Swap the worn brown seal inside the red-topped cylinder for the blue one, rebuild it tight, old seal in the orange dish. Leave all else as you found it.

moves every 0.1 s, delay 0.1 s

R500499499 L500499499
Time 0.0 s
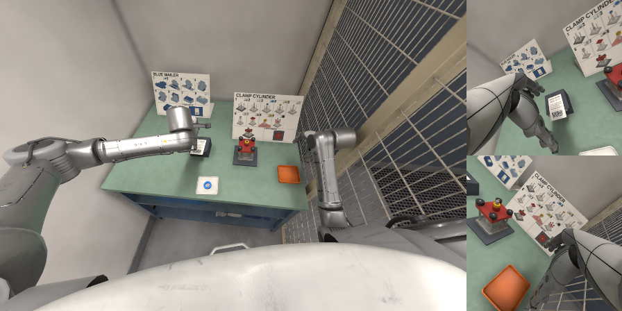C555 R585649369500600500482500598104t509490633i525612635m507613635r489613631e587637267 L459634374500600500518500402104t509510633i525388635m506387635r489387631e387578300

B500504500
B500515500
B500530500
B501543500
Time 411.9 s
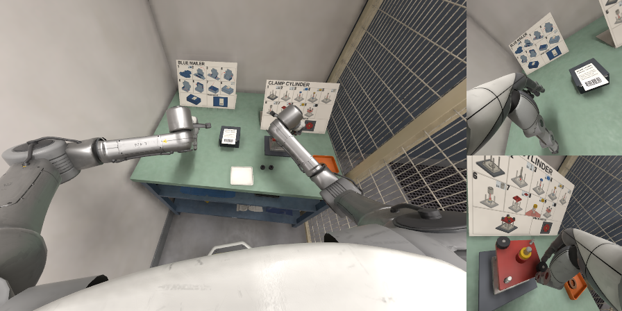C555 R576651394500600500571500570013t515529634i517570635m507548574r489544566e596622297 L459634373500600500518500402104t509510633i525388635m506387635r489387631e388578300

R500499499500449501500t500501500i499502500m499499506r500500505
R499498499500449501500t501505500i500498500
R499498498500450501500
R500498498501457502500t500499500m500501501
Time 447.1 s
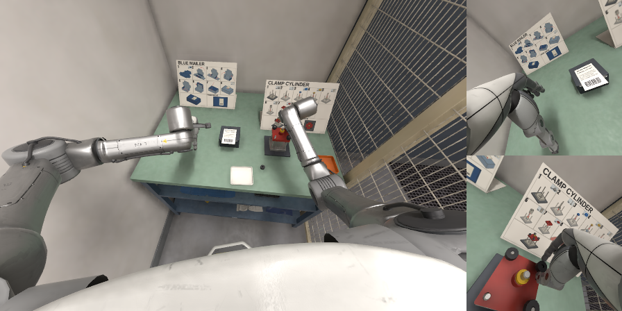C555 R577650411501600499511501599014t515529634i517573635m507547573r489543564e586622302 L459633374500600500518500402104t509510633i525388635m506387635r489387631e387578300

R501499498500443502500t500503501i499498501
R501497498500444502500t500504500i499496500
R500496499500453503500t501505500i500494500
R500496500500467503500t500502499i500497499
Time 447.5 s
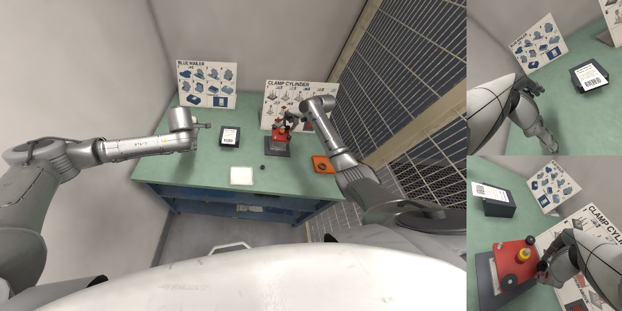C555 R577650411502600500428502570012t515531634i516572636m506547579r489543571e605606310 L458633374500600500518500402104t509510633i525388635m506387635r489387631e387578300

R499497499500491502500t501508498i501492498m500500499r500500499
R499497499500515501500t501514496i502487496m500500497r500500497
R499498498500536500500t502518494i503484495m500500496r500500497
R499498498500549500500t501517494i502485495r500500497e482532477
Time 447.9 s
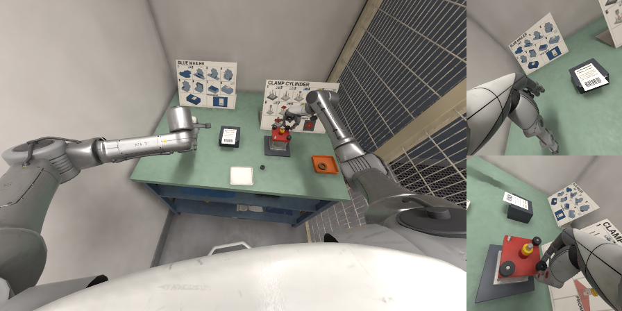C555 R578650411500600500423500563009t516532634i517569635m506547578r489543570e605606310 L459634373500600500518500402104t509510633i525388635m506387635r489387631e387578299

R498498498501555500500t502517495i502484495m500500497r500500497
R498498499501558499500t501516495m500500497r500500497
R498497499501558499500t501516496m500500497r500500497
R498497499501557499500t502516495m500500497r500501497
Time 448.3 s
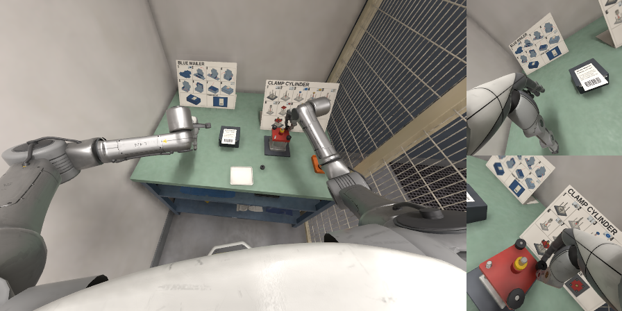C555 R578650411499600499498501600008t516534634i517570635m507547573r489543565e590621302 L459633374500600500518500402104t509510633i525388635m506387635r489387631e387578300

R499497500500557498500t502516495m500500497r500501497
R499497500500556498500t501513496i501487496
R499497499500547498500t500506499i500496499m500500501r500499501
R499497499500535498500t500501500i500501500m500500502r500499502
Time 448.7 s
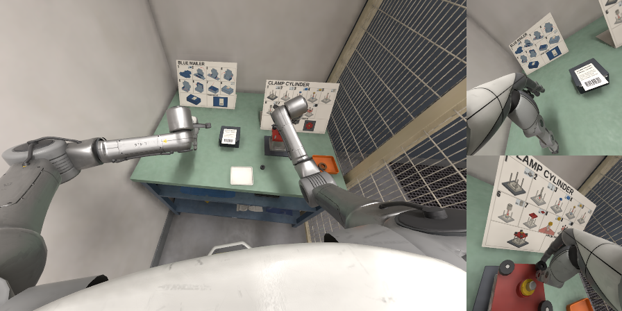C555 R578650411498600500565501576009t516533634i517569635m507547570r489544562e574622306 L459634374500600500518500402104t509510633i525388635m506387635r489387631e388578300

R499497499499520498500t500501500i500501500
Rt500500499i500501500
R500498499500502499500i500501500
Rt500498500i501503500
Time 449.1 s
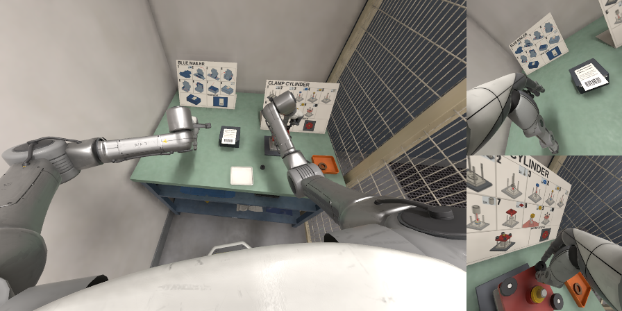C555 R578650411500600500586500551012t515531634i517571635m507547572r489543564e566619312 L459634373500600500518500402104t509510633i525388635m506387635r489387631e388578300

Ri500503500
Rt500498500i500501500
Rt500498500m500500503r500500503
Ri499500500m500500505r500500505
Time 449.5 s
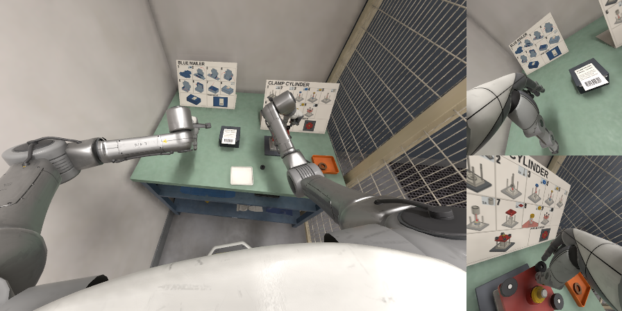C555 R578650411500600500586500550015t515529634i517574635m507547573r489543565e566619312 L459634373500600500518500402104t509510633i525388635m506387635r489387631e388578300

R501500499m500500506r500500505
Rt500499500m500499503r500500504
Rm500500502
Rm500501502
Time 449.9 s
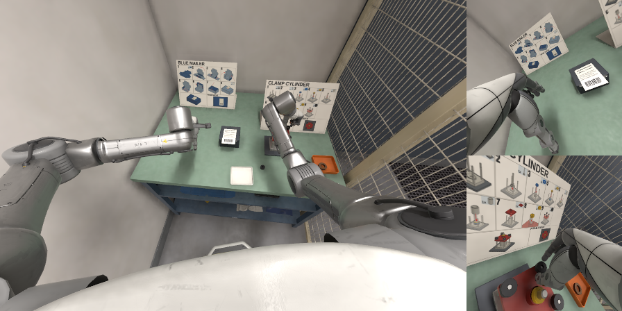C555 R578650411500600500586500550016t515528634i517574635m507546578r489543571e566619312 L459634373500600500518500402104t509510633i525388635m506387635r489387631e388578300

Rm500501502
R500499498500494500500
R499499498500484500500
R500499499500470500500e524508486
R501498499500456501500
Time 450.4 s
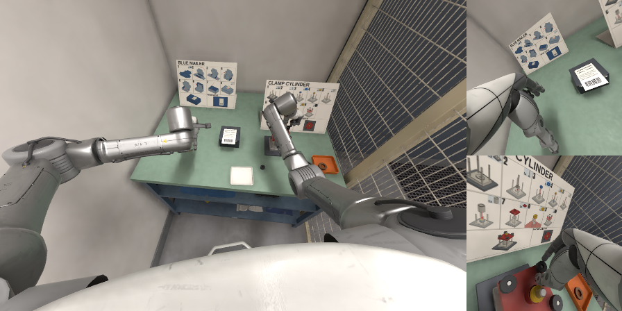C555 R578650411500600500581500559017t515527634i517574635m507547580r489543571e568620310 L459634373500600500518500402104t509510633i525388635m506387635r489387631e388578300

R501498498500447501500
R501498498500443501500
R500499499500442501500
R500498499501443501500
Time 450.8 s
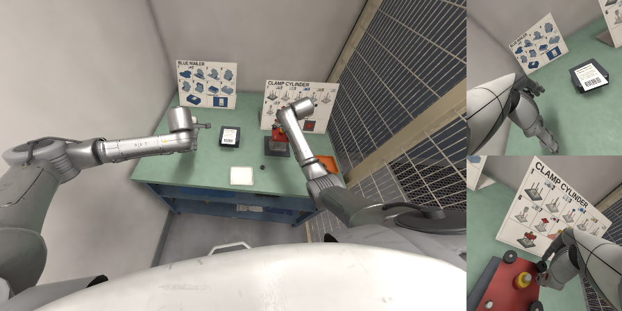C555 R578650411501600499522501598017t515527634i516574635m507547580r489543571e585623303 L459634374500600500518500402104t509510633i525388635m506387635r489387631e387578300

R500498499500443502500t501503500i500497500
R501498499500443502500t501505500i500495500
R501497499500448503500i500495500
R501496499500459503500t501504500i500495500
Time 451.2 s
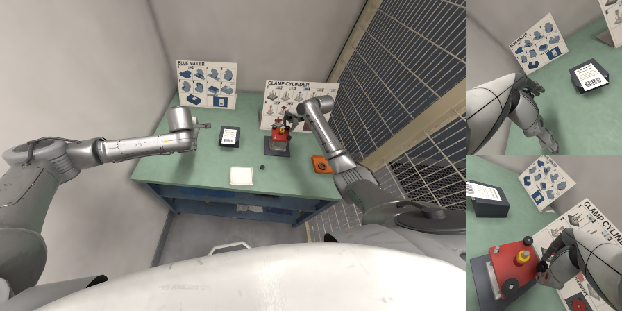C555 R577651411502600499442502581013t515530634i517572636m507547580r489543571e603611306 L459634374500600500518500402104t509510633i525388635m506387635r489387631e387578300

R500496499500478502500t500501500i500496499
R499497499500504501500t500508498i501490497m500500498r500500498
R499498498500527500500t501514496i502485495m500500496r500500497
R499498497500544500500t501516495i502484495r500500497e489530477
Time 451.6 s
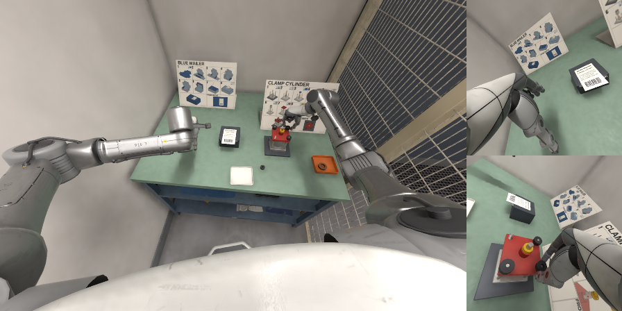C555 R578651411500600500419500559010t515532634i516570635m507547580r489543571e606604311 L459634373500600500518500402104t509510633i525388635m506387635r489387631e387578299

R499497498500553500500t501517495i503483495m500500497r500500497
R498497498501557500500t501516495m500500497r500500497
R498497499501557499500t501515495i503482494m500500497r500500497
R498497499501557499500t501516495m500500497r500501497
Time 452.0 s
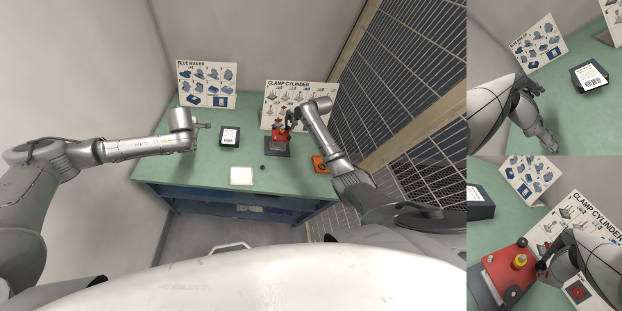C555 R578651411499600499478501597009t516533634i517569636m507547575r489543566e598617302 L458633373500600500518500402104t509510633i525388635m506387635r489387631e387578300

R498497499501558499500t501515495m500500497r500501497
R498497499500558498500t501516495m500500497r500501497
R498497500500553498500t500509498i501491498m500500499r500500499
R498497500500541498500t500501500i500499500m500500502r500499502
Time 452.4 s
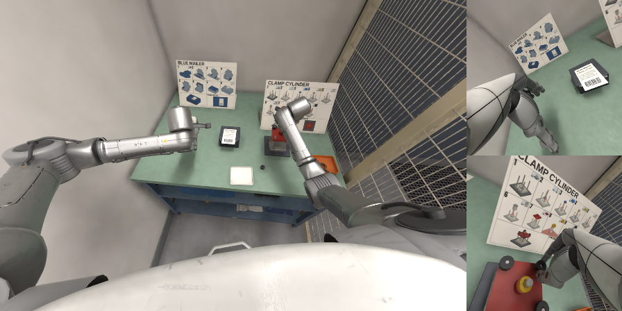C555 R578651411498600499557502582009t516532634i517568635m507547571r489545562e578622305 L459634374500600500518500402104t509510633i525388635m506387635r489387631e387578300

R498497500500522498500t500501500i500501500
R499497500500497498500t500500499i500501500
R500498499500474499500i500501500
R501499498500456500500t500500499i500501500e536508482
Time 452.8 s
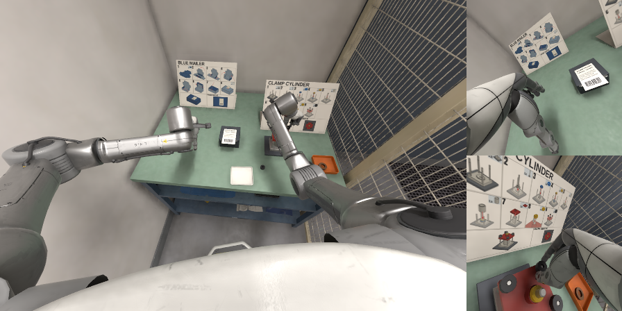C555 R578650411500600500580500560012t515531634i516571636m507547573r489544564e569620310 L459634373500600500518500402104t509510633i525388635m506387635r489387631e388578299

R501498498500446500500t499498500i500503500
R500498499500443500500i500502500
R500499499500443501500
R500499499500442502500m500500502r500500503
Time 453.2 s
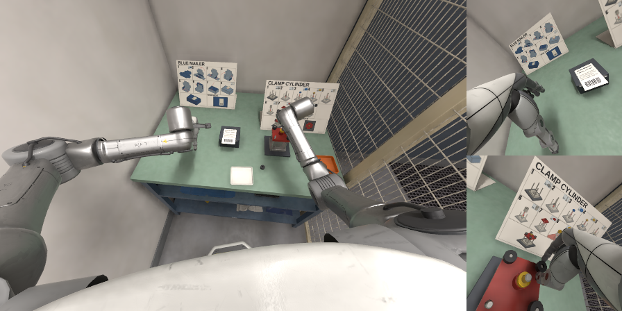C555 R578650411501600499522501598015t515529634i517573636m507547573r489544564e586622303 L459634374500600500518500402104t509510633i525388635m506387635r489387631e387578300

R500498499500443502500t500502501i500496500m499500507r500500507
R501497499500443502500t501504501i500495500
R501497498500448502500t501504500i500494500
R501496499500459503500i500496499
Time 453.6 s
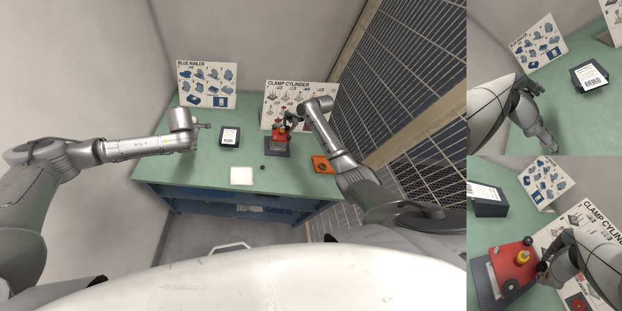C555 R577651411502600499442502581012t515530635i517571636m506547579r489543570e604610306 L459634374500600500518500402104t509510633i525388635m506387635r489387631e387578300

R500496499500478502500t500508497i501490497m500500499r500500498
R499497499500503501500t501514496i502484495m500500496r500500497
R500497498500526501500t501516495i502483495r500500497
R500497498500544500500t501517495m500500497r500500497e490530477
